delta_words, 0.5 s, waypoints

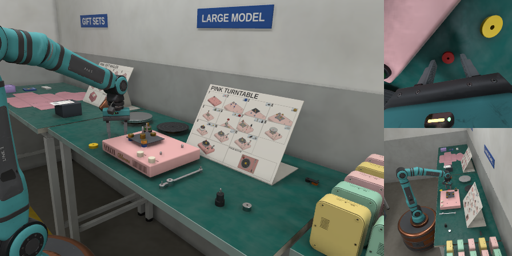R -316 427 1202, 0 100 -1, -97 0 -24, 58. Base. Camera 460, 1 30 95, 100 -3 0

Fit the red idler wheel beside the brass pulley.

R down 18 tipaway 0 B500500500
